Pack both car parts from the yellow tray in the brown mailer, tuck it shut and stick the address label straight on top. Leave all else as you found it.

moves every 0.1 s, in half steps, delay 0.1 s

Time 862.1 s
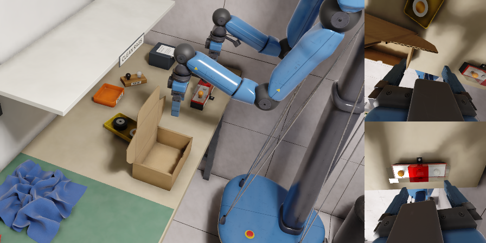C539 R559730629500600500521500598094e635697622 L520729550500600500521500598094e593691526

hold
L505504492502500506500
L513510477503500516500
L522518461506500528500
L529524448508500538500
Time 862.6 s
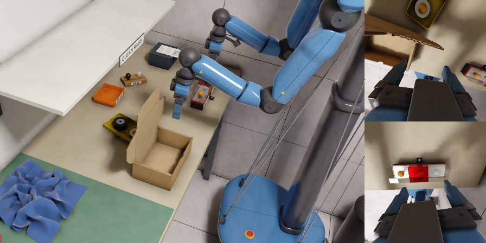C539 R559730629500600500521500598094e634697622 L521731546492600502521500598094e598693524

L531522448508500538500
L523516458506500530500
L513508477503500518500
L503504492500500508500
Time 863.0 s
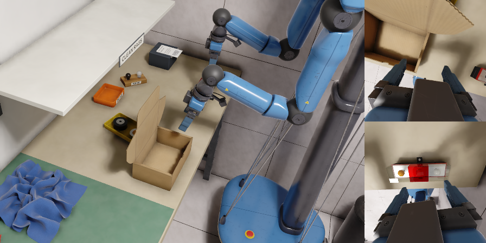C539 R559730629499600500521500598094e634697622 L527735536468595507521500598094e620697516

hold
hold
hold
B501500504
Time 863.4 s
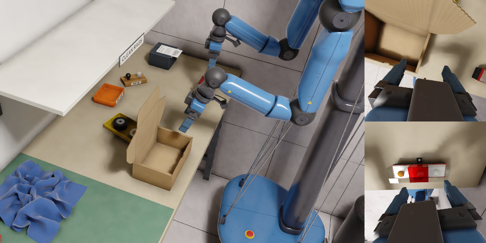C539 R559730629500600500521500598094e634697622 L527736536466594507521500598094e623697516

B502500513
B504501526
B506502538
B508502549
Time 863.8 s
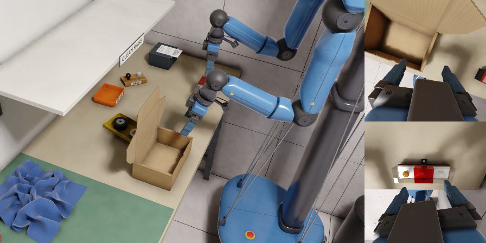C539 R555730624499600500515500599094e631697621 L528735529466594505515500599094e624697514

B510502559
B511502566
B512503572
B512503574
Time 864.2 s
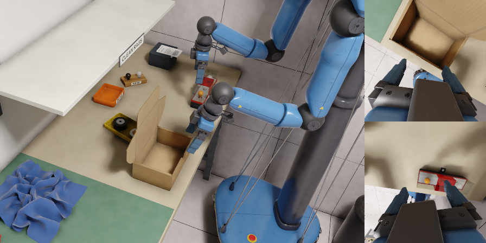C539 R540730604500600500497500600094e618697616 L532736506466594499497500600094e629697510

B512503575
B512503574
B511503570
B510503563
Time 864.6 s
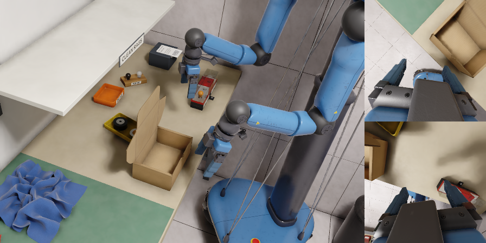C539 R529730576500600500474500597094e601697606 L543736479467594491474500597094e637697505

B509502555
R502498502 B508501546
B506501535
B503501522
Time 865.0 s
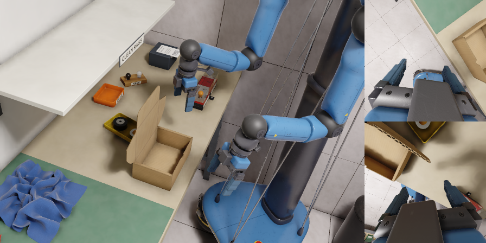C539 R525730556500600500459500591094e590697596 L554736462469594486459500591094e643697503

B501500510
hold
hold
hold
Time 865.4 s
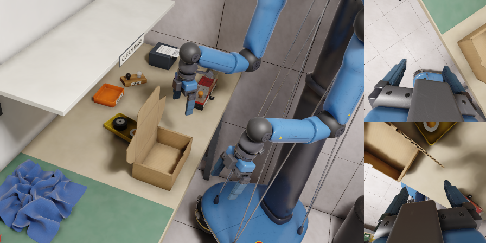C539 R524730553500600500457500590094e588697594 L556736460469594485456500590094e645697503

hold
hold
R491496521498506506480
R479492545497514512500
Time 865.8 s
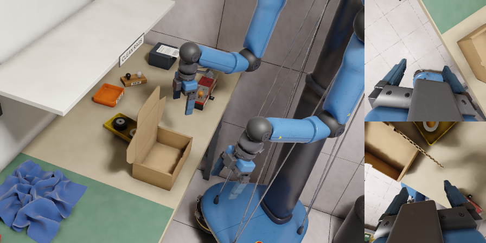C539 R524730553499600500457500590094e588697594 L556736460469594485457500590094e645697503

R464490572495524518500
R451490589492532525500
R444494596490538529500
R440500592490542529500
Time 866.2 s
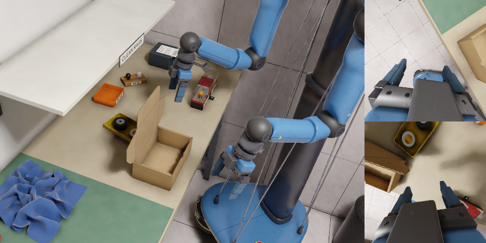C539 R515728570483599496476500597074e594697598 L556736460469594485457500590094e645697503

R435504582490542529500
R434508574490544527500
R434510564492544525500
R433512554492546525500
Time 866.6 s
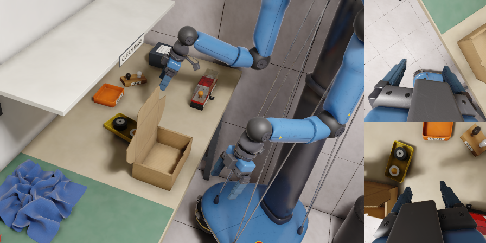C539 R502729587463593497508507599074e599697600 L556736460469594485457500590094e645697503

R433514542492546525500
R434516532491546523500
R435516522493548520500
R439516512493550520500
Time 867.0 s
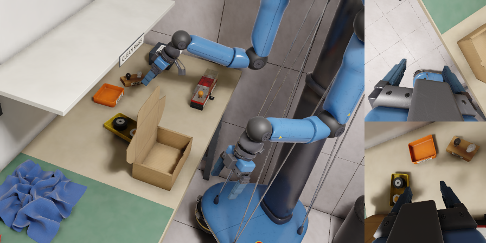C539 R487732596449586507539517590074e596697600 L556736460469594485457500590094e645697503

R440514500493550518500
R445516489493550514500
R452518475493550512500
R459520460493550508500
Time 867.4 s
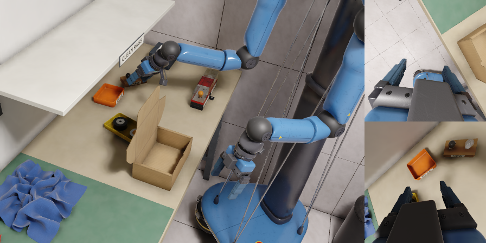C539 R475736596444580523567527569074e587697598 L556736460469594485456500590094e645697503

R470522442488548499500
R485524427481546491500
R502524410475540484500
R515522395470532476500
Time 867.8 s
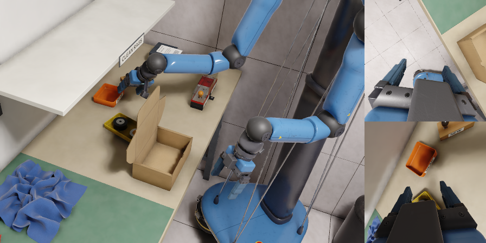C539 R469741584454582533586531541074e572693591 L556736460469594485456500590094e645697503

R527516388466524470500
R533510386464518466500
R535502386466512466500
R533494390468508468500
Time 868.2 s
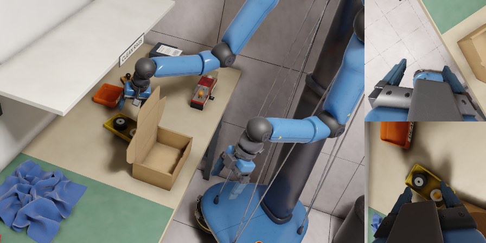C539 R475745557482597516598516515074e560687583 L556736460469594485456500590094e645697503

R527490414474506474500
R518490441483504481500
R510494469489500491500
R503498490496500496500
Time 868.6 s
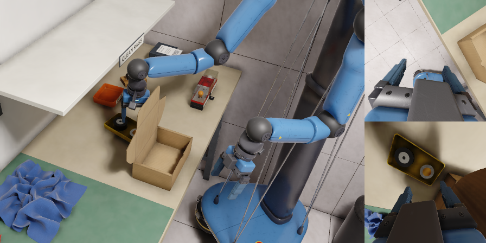C539 R480743541499600501600501510074e552682577 L556736460469594485456500590094e645697503

hold
hold
R500500502
hold
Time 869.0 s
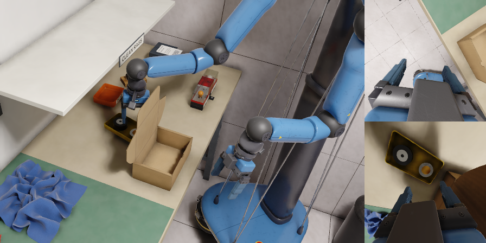C539 R480743540500600500600500510074e552681576 L556736460469594485457500590094e645697503

R498500504500500502492
R491504517497500512500
R482510531495502522500
R474530538494504528500
R474550534496502524500
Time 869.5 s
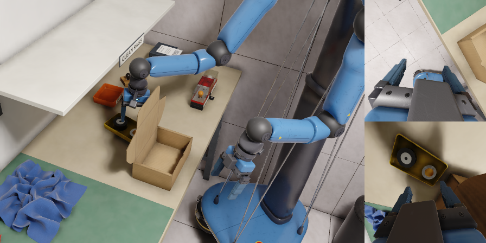C539 R479744543494600499599506509074e555684579 L556736460469594485457500590094e645697503

R497556514500500502500
R520552497505498480500
R528542492506496474500
R528534498505498478500
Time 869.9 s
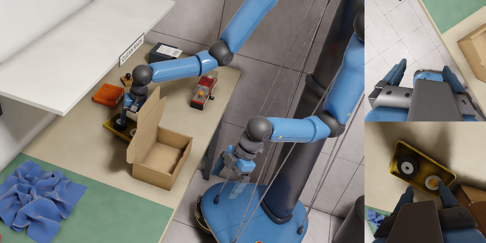C539 R478755548489599498599511509066e556685581 L556735460469594485456500590094e645697503

R518528501501500488500
R506528502500500496500
R502526502
R500522502
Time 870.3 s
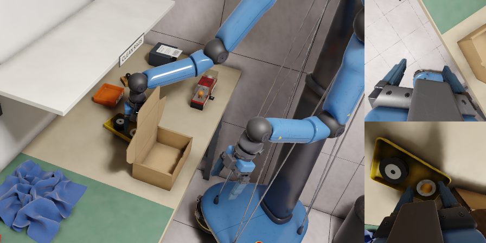C539 R481763547500600500600500510066e551682579 L556736460469594485457500590094e645697503

R500514500
hold
hold
R502500500500500500460
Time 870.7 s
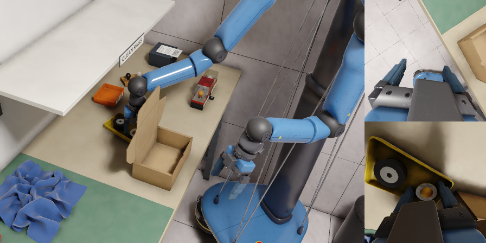C539 R481766547500600500600500510066e550681578 L556736460469594485457500590094e645697503

R502500500500500500460
R500500500500500500460
R500498500500500500460
R500500500500500500460
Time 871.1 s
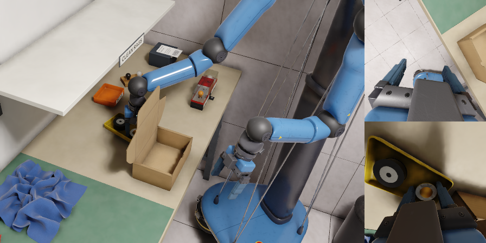C539 R481766547500600500600500510051e550681578 L556736460469594485457500590094e645697503

R500500500500500500490
R500498500500500500490
R500498502500500500490
hold
R500500500
hold
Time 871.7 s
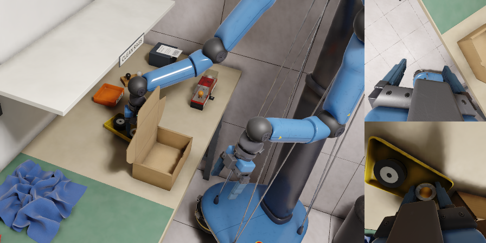C539 R481766547500600500600500510050e550681578 L556736460469594485457500590094e645697503

hold
hold
R500480500
R500460500496500502500
R496460500483506511500
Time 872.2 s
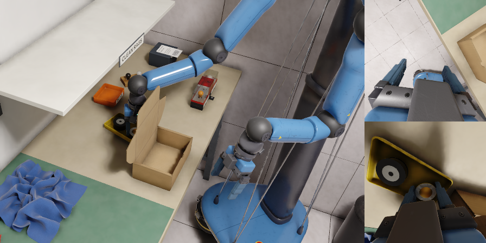C539 R481763547499600499600501510050e551681579 L556736460469594485457500590094e645697503

R492466502467512520500
R489466509461514524500
R487462517459512525500
R490454525459512525500
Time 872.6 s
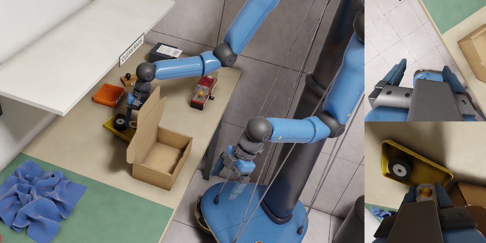C539 R479755548484596477599517500050e562689587 L556736460469594485457500590094e645697503

R492444531459514525500
R500430534459514525500
R508418536461512524500
R522410533465510524500
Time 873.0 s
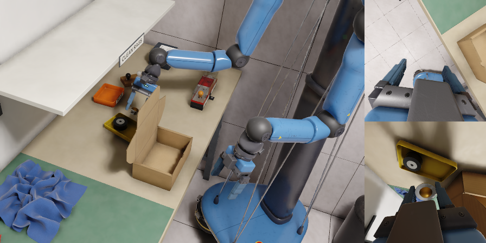C539 R478742555464580452593532482050e577695596 L556736460469594485457500590094e645697503

R536406526471508522500
R549408515477506515500
R556412503483504513500
R565418490491500511500
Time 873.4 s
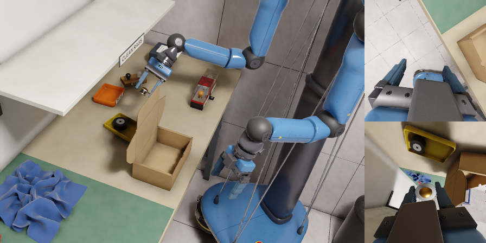C539 R485724560451564441587540471050e593697599 L556736460469594485457500590094e645697503

R571426482496498506500
R576434469500496504500
R580444459506494502500
R581458449512492499500
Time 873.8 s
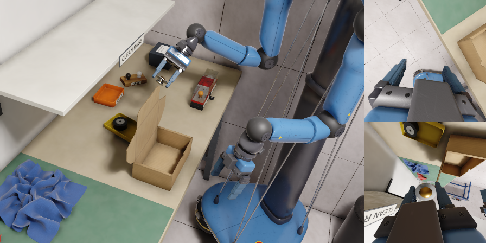C539 R503705555447559439584544470050e607697601 L556736460469594485456500590094e645697503

R578470439516490497500
R572486427522486495500
R563502420528484492500
R549524415533480488500
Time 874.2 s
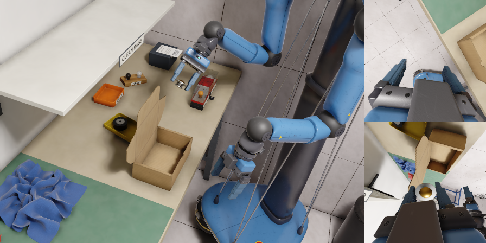C539 R518700543452567443587546481050e611696606 L556735460469594485456500590094e645697503

R533542412537478486500
R515556415537476486500
R499566422537476484500
R484572433537478484500
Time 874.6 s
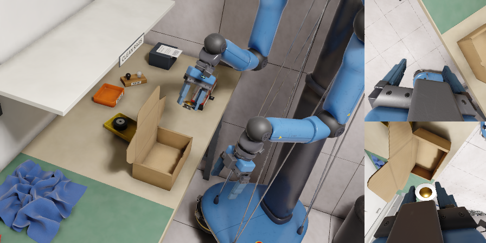C539 R525710523470586459592537510050e596697598 L556736460469594485456500590094e645697503

R472576442535478484500
R465578448533478484500
R459576454531478484500
R453572461529480484500
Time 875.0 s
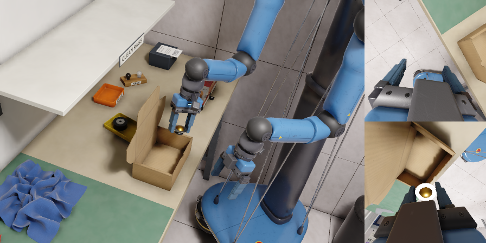C539 R519727510487597481592519534050e580693580 L556736460469594485456500590094e645697503

R452566467525482484500
R458554477519486489500
R469538484514490493500
R484518493508494496500
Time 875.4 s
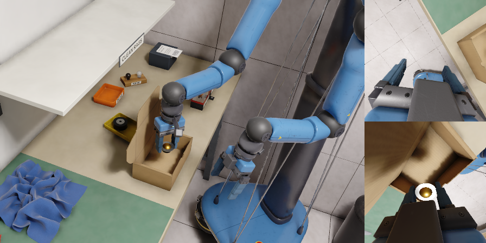C539 R510741503499600498588502547050e566684565 L556736460469594485456500590094e645697503

hold
hold
hold
R500500500
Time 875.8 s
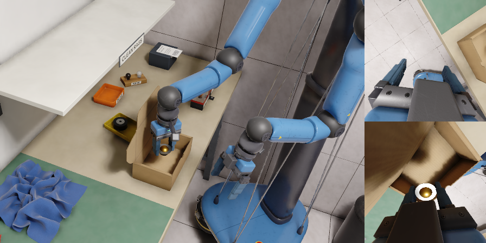C539 R508742503500600500587500549050e562681561 L556736460469594485457500590094e645697503

hold
R500502500
R500518498
R500540498
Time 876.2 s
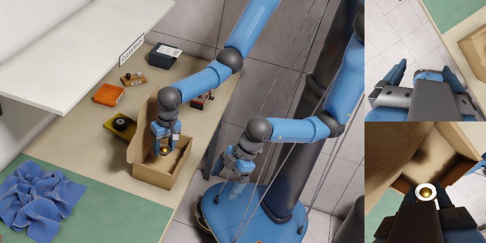C539 R508743503500600500587500549050e562681561 L556736460469594485457500590094e645697503

R498562496
R496576494
R498572494
R498558496
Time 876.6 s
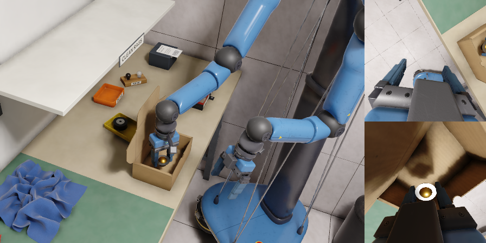C539 R508758502500600500587499549050e560678559 L556736460469594485456500590094e645697503

R500542498
R500526500500502502510
R500512500
R500504500500500500500
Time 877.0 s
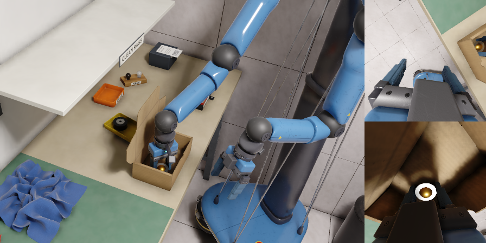C539 R508766501500600500588500548050e557674555 L556736460469594485456500590094e645697503

hold
hold
hold
R500476500
R500448500500500500520
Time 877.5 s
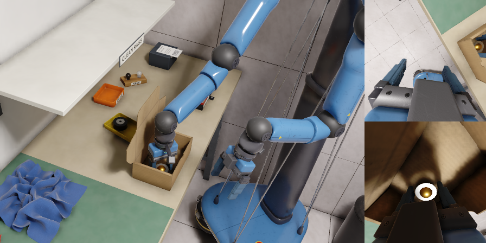C539 R507766501500600500588500548060e556673554 L556736460469594485457500590094e645697503

R502424502500496500500
R504408506504490502500
R511400517508476505500
R520402531510462507500
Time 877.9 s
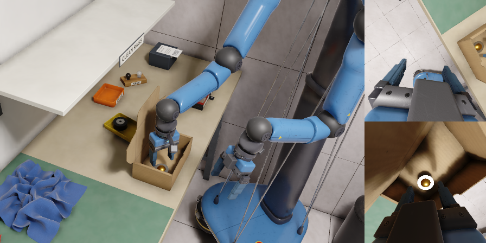C539 R507754501499600500587500550063e561679559 L556736460469594485457500590094e645697503

R525414549507456510500
R526424565499458512500
R523434579493462512500
R517438587489464515500
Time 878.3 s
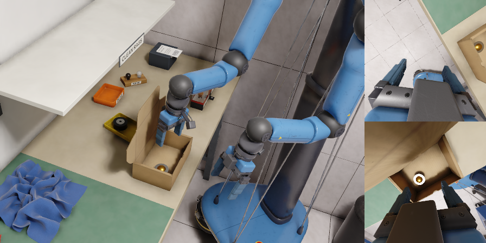C539 R512732511490599502567505574080e570687569 L556736459469594485457500590094e645697503

R512444593485468517500
R506448596485470517500
R498456598487470519500
R490462601487470521500
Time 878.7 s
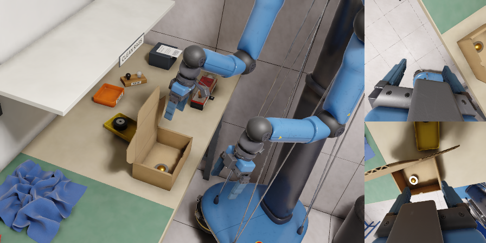C539 R515719531479597488545521587080e582695586 L556736460469594485457500590094e645697503

R478472602487472521500
R466484600491474523500
R450502591498474524500
R435520580503474524500
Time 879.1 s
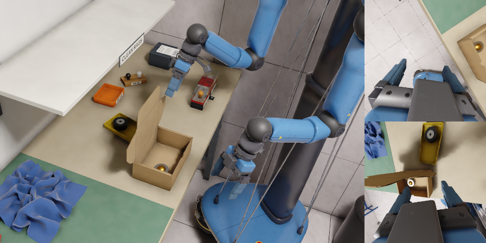C539 R512713550470592475524533591080e594697598 L556736460469594485457500590094e645697503

R422542561509478521500
R414558539515482519500
R411566518519486515500
R412570501521488513500
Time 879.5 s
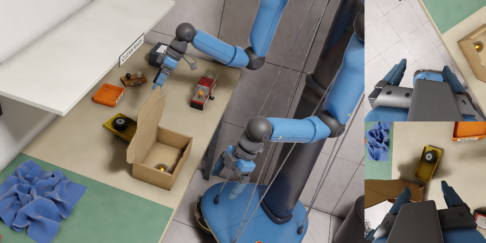C539 R495721566459587472499531595080e593697599 L556736460469594485457500590094e645697503

R415574489523490511500
R419574481523492511500
R420570473523492509500
R424566467522494507500
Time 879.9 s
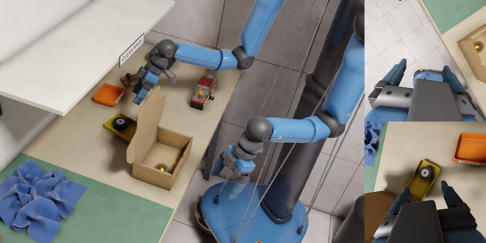C539 R476737565454587482490515598080e580695595 L556736460469594485457500590094e645697503

R440554470518494507500
R458538477512496505500
R479520485508498501500
hold
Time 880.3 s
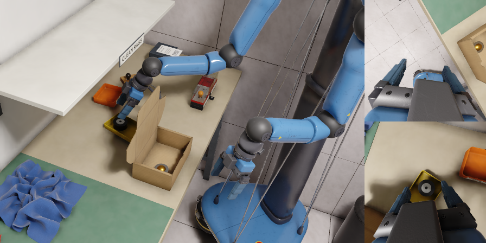C539 R464748560451587491485502599080e568692590 L556736460469594485457500590094e645697503

hold
R500498500
hold
hold
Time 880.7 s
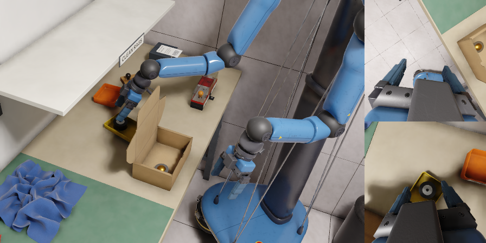C539 R462749559451587493485500599080e566691589 L556736460469594485457500590094e645697503

R510518501501500488488
R520534503504500474500
R522542503506500466500
R518542503504500468500
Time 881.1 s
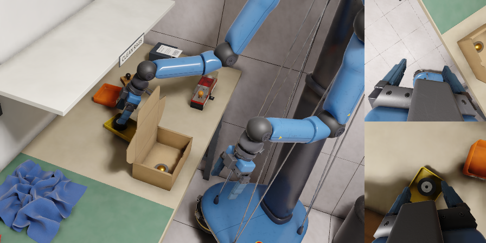C539 R465754559462592494484500599080e563690588 L556736460469594485456500590094e645697503

R508538501503500480500
R498532500501500492500
R492528499
R494524500
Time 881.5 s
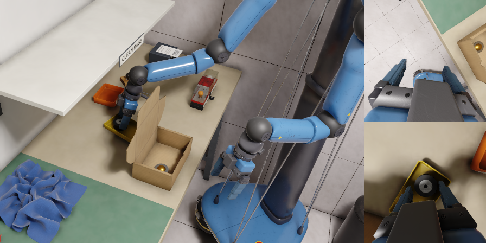C539 R466762560474597496484500599068e555685586 L556736460469594485457500590094e645697503

R496514500
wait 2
R500498500500500500460
R500498500500500500460
R500500500500500500460
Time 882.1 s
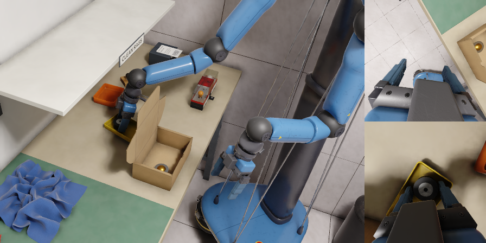C539 R465765559474597496485500599068e552684585 L556736460469594485457500590094e645697503

hold
R500500500500500500460
R500498500500500500490
R500498500500500500490
R500498500500500500490
hold
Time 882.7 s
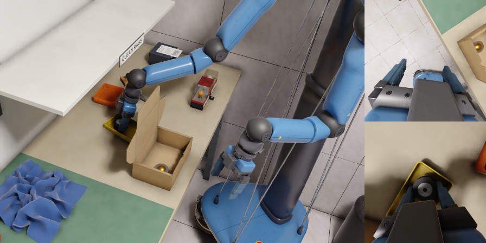C539 R465765559475597496485500599057e552684585 L556736460469594485457500590094e645697503

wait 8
R502478500
R504458504498500502500
R513454515491500515500
R528454530484500525500
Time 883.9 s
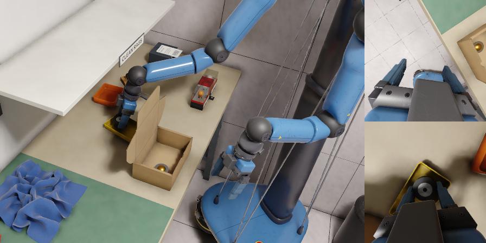C539 R465761560474596496485500599057e555685586 L556736460469594485457500590094e645697503

R553456543482498525500
R573458550485498521500
R585464545491500515500
R590466536493500508500
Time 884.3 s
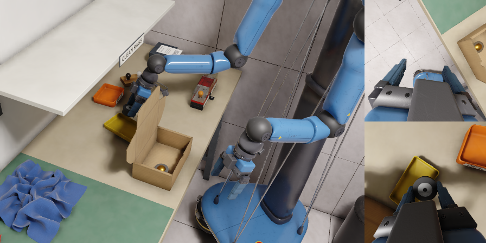C539 R473752567460590485483508598057e578695595 L556736460469594485457500590094e645697503

R594466524
R595464510498500498500
R596464494500500494500
R597466478501500492500
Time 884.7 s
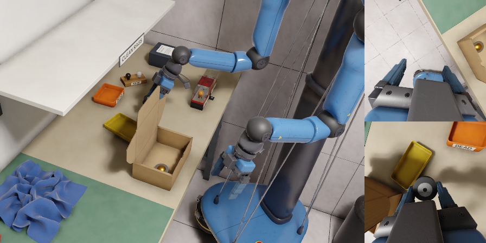C539 R496743574455587481483512598057e600697600 L556736460469594485456500590094e645697503

R592468460505500490500
R581470443505500488500
R563474424507500488500
R547482411507500486500
